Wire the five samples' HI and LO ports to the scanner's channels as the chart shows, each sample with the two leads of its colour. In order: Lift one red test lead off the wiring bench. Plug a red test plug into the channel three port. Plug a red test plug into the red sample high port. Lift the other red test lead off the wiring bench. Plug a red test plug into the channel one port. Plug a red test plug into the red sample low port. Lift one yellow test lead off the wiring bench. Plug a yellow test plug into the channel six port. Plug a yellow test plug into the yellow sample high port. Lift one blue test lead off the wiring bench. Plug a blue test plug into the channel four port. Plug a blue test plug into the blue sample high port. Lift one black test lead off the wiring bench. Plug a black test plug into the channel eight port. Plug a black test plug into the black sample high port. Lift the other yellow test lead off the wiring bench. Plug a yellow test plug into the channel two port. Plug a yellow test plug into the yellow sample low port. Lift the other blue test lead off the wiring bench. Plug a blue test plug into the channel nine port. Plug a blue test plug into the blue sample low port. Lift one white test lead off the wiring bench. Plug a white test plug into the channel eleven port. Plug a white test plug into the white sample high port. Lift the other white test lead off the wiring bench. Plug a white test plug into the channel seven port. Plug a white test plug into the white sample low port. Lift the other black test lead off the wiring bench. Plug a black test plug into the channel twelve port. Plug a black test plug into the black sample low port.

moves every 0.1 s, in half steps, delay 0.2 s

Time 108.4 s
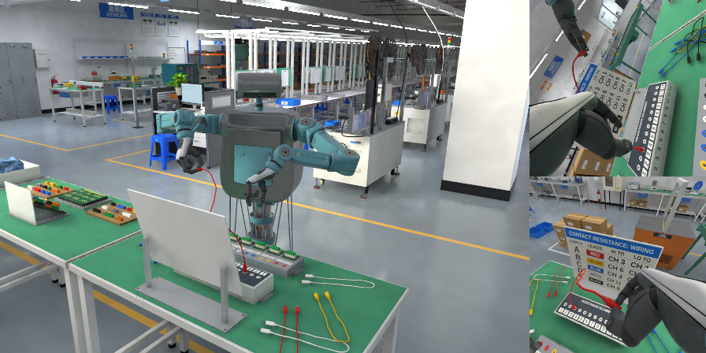C517 R433615626558581490444531424000t518535607i519556608m506545563e387584714 L486646628496595468591517538015t515474625i515432626m507457574e580615668

L442406495526498521500
L440408495526498521500
L438410494528498521500
L438414494528496521500
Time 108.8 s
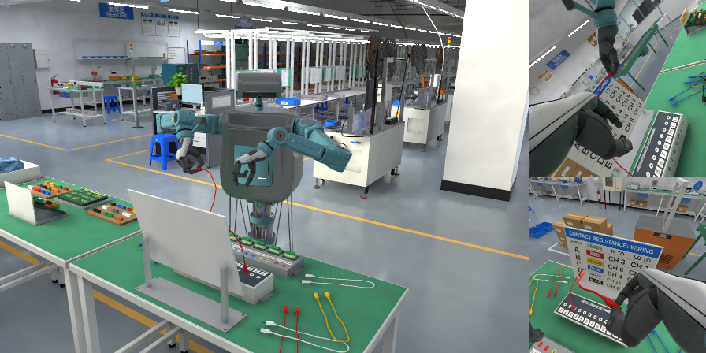C517 R433615626558581490444531424000t518535607i519556608m506545563e387584714 L473623628480597489587523544015t515474625i515432626m507457574e570609662

L438420492529496524500e441470485
L439434491529496524500
L439448487529496524500
L438468478527496523500
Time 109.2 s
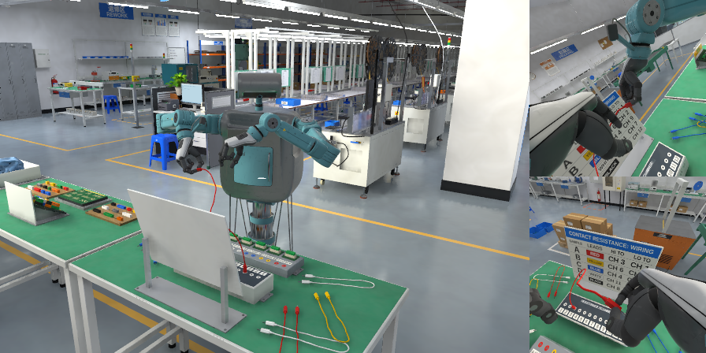C517 R433615626558581490444531424000t518535607i519556608m506545563e387584714 L461607627467594506582526550015t515474625i515432626m507457574e556603658

L439486472522498519500
L445504469511498511500
L459508473
L480506485
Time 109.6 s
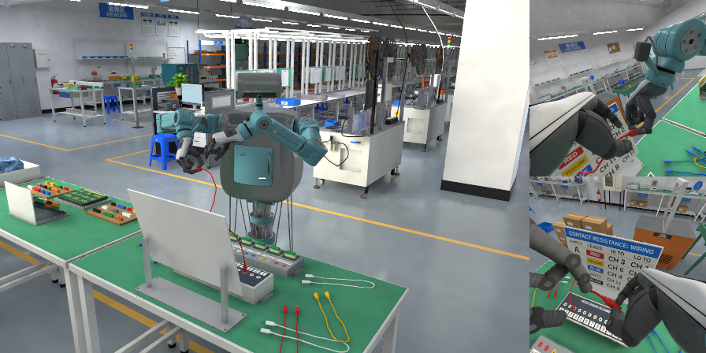C517 R433615626558581490444531424000t518535607i519556608m506545563e387584714 L446599623452584524577528558015t515474625i515432626m507457574e543601656

hold
hold
L502502500500500500500
hold
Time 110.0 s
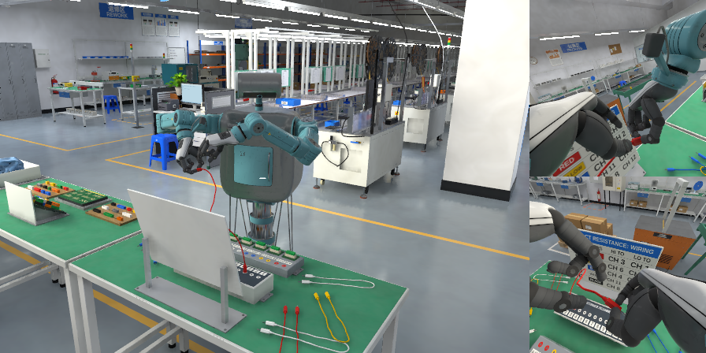C517 R433615626558581490444531424000t518535607i519556608m506545563e387584714 L441600620451584524576528558015t515474625i515432626m507457574e538601657

hold
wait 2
L494512501508500499500
L488524503518500498500
L484532502522498499500
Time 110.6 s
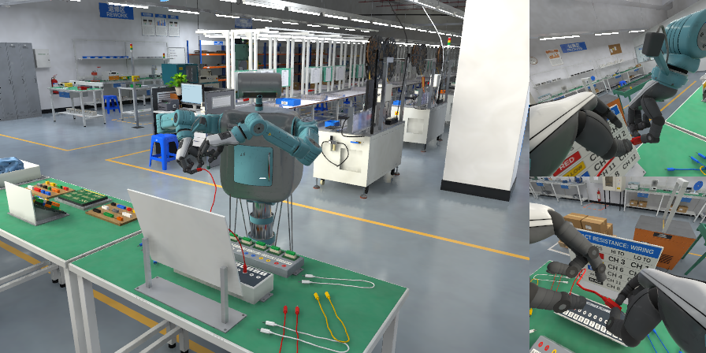C517 R433615626558581490444531424000t518535607i519556608m506545563e387584714 L442600620451584524576529558015t515474625i515432626m507457574e538601657

L483530504520498500500
L485528506
L485524508504500500500
L489520509
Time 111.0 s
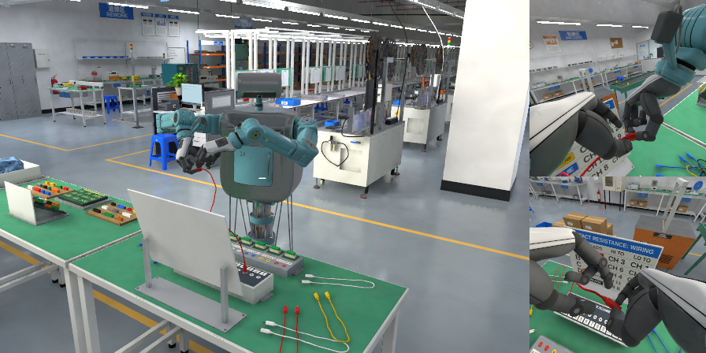C517 R433615626558581490444531424000t518535607i519556608m506545563e387584714 L439606621451580535576520562015t515474625i515432626m507457574e534603657

L491512507
L496506503
hold
hold
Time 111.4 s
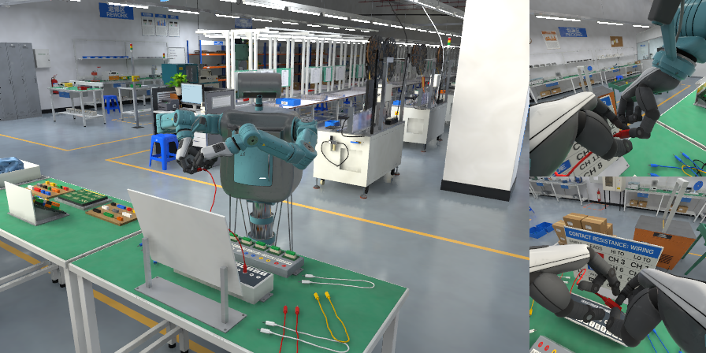C517 R433615626558581490444531424000t518535607i519556608m506545563e387584714 L436610623451579536576519562015t515474625i515432626m507457574e533606658

hold
Lt500494500i500506500
hold
Lt500494500i500507500
Lt500495500i501508500
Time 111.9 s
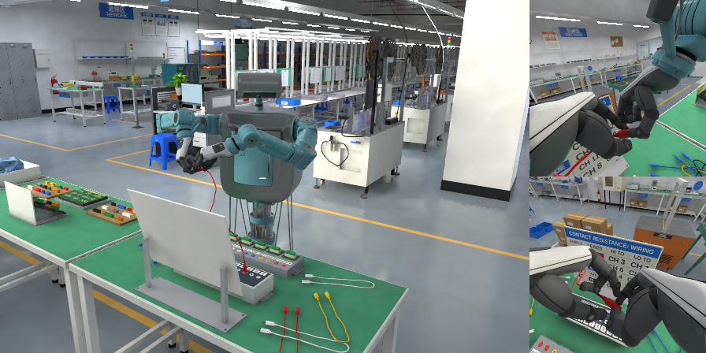C517 R433615626558581490444531424000t518535607i519556608m506545563e387584714 L436610623451579536576519562011t515471625i515434626m507457574e533606658

Lt500495499i501508499
Lt500495500i501509499
Lt500500499i501510499
hold
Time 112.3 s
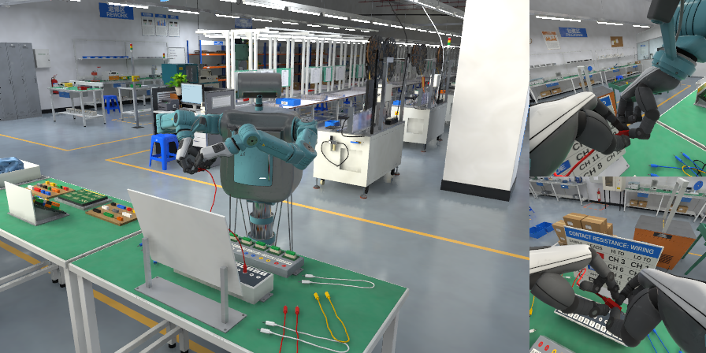C517 R434615626558581490444531424000t518535607i519556608m506545563e387584714 L436610623451579536576519562003t515466625i515439627m507457574e533606658

Lt500495499i501507498
Lt501485496i503515494m500500498
Lt502475491i504523489m500500497
Lt503472488i505527486m500500497
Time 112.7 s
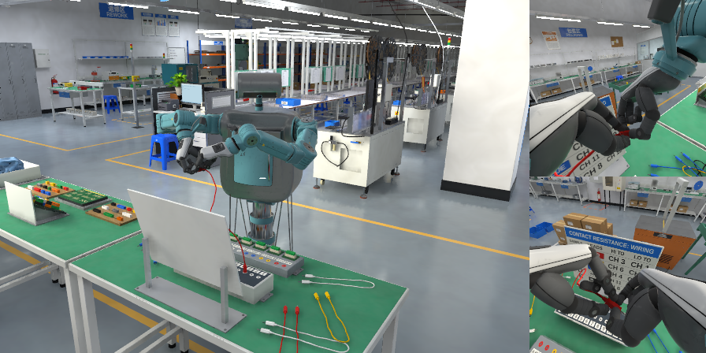C517 R434615626558581490444531424000t518535607i519556608m506545563e387584714 L436610623450579536576519562002t515467624i516443627m506457574e533606658

L500502502m500500497
Li504529486m500500497
Lt503475489m500500497
Lm500500497
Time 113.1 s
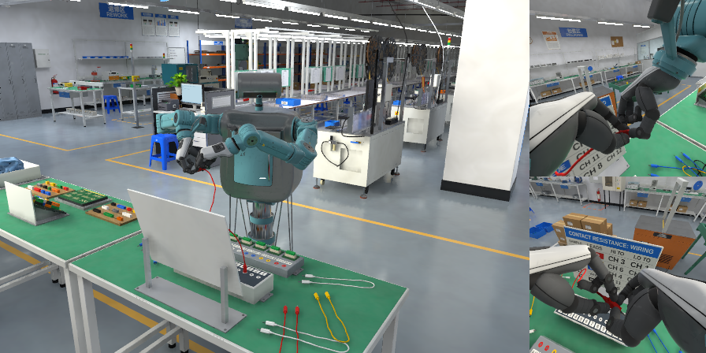C517 R433615626558581490443531424000t518535607i519556608m506545563e387584714 L436610623450579536576519563000t516463624i517443626m507457570e533606658

hold
Rt500513493i503486491 Lm500500497
Rt500505498i501495497
Rt500499500i500501500
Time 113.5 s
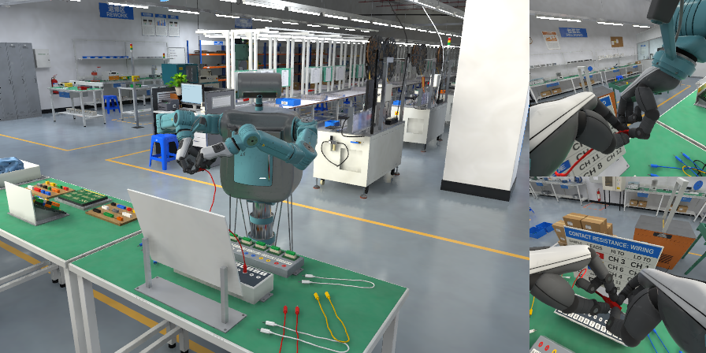C517 R433615626558581490443531424000t518535606i519556608m506545563e387584714 L436610623450579536576519562000t515463624i516443626m507457567e533606658

Rt500498500 Lm500499498
Rt500498500i500502499
Rt500497500i500502499
Rt500494500i499507499m500500502
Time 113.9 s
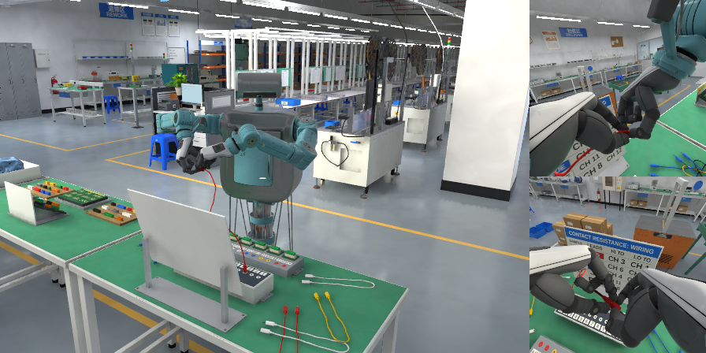C517 R433615626558581490444531424002t518534607i518557608m506545563e387584714 L436610623450579536576519562000t515463624i516443626m507456565e533606658

Rt500494501i499508500m500499506
Rt500497500i499508500m500500506
Ri500503500m500500506
Rt500501499i500499500m500500505
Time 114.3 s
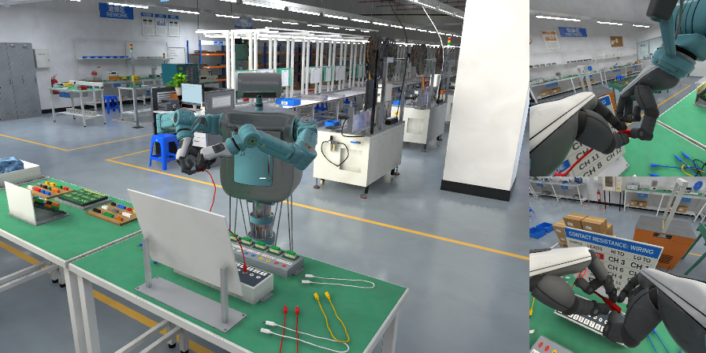C517 R433615626558581490444531424012t518528607i518565608m506544567e387584714 L436610623451579536576519562000t515463624i516443626m507456564e533606658

R496494502i500498500m500499505
R490484503
R479470504
R473464507 L500500500498500498500
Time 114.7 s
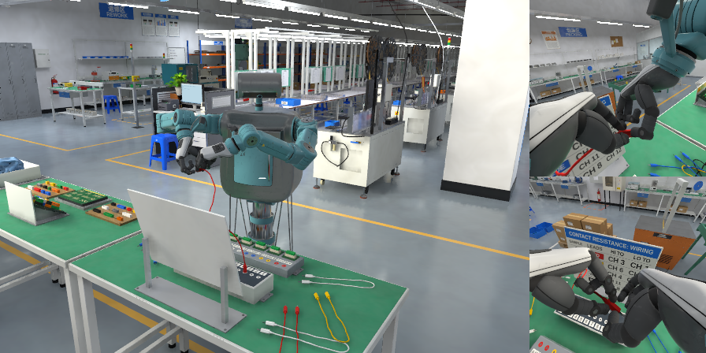C517 R433614626558581490444531424011t518528606i517566608m506543573e387584714 L436610623451579536576519562000t515463624i516443626m507456564e533606658

R472470513498496502500 L502502498493500493500
R475484521498494504500 L506508497486500486500
R482496534495490507500 L519518494478500479500
R486504547495486509500 L531530490475500477500
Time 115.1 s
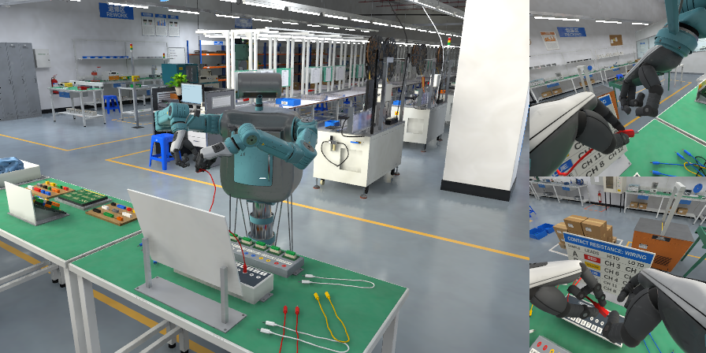C517 R428608628558581490445530422011t518528606i517565608m506543574e385581716 L436611623454582533577518562000t515463624i516443626m507456564e533605658

R491514553495484507500 L548548490473500475500
R493520554495484507500 L560560489473500475500e555510497
R496526552495484507500 L570566490475500477500e565514498
R498530550495486507500 L575568493478502479500
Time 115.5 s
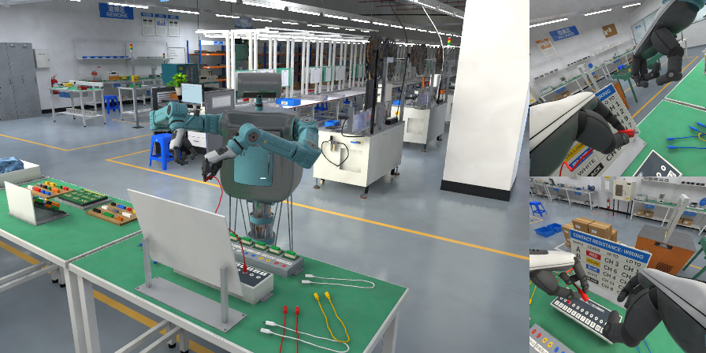C517 R425609636554584492450524417011t518528606i517565608m506543574e377583723 L443617621467592519579516559000t515463624i516443626m507456564e537604657

R498534546497486508500 L577570499480502481500
R499536540495484509500e476512533 L576568501482500482500
R499526526495486507500 L576568503482500482500
R501514512497490506500 L578568505482500484500
